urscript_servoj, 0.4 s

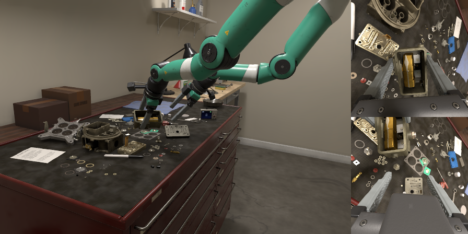R joints -19 21 69 -3 -49 -33, 508 -32 137, 63 18 -75, 66 -63 40, 80. L joints -7 34 46 10 -45 -120, 559 102 125, 57 -19 -80, 66 -48 58, 68. Torso joints 627. Base. Camera -169 815 406, 60 -76 -26, -78 -63 4
servoj([-0.3359, 0.3711, 1.2025, -0.0493, -0.8579, -0.5836]) # right
rq_move(0) # right
servoj([-0.1226, 0.5982, 0.8081, 0.1663, -0.7802, -2.0963]) # left
rq_move(37) # left
set_torso([0.627])
set_base([0.000, 0.000, 0.0000])

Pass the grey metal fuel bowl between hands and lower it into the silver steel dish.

servoj([-0.3872, 0.3446, 1.2503, -0.0479, -0.7296, -0.7639]) # right
servoj([-0.2267, 0.7517, 0.5463, 0.0759, -0.6759, -1.9479]) # left
rq_move(69) # left
set_base([0.000, 0.000, 0.0001])
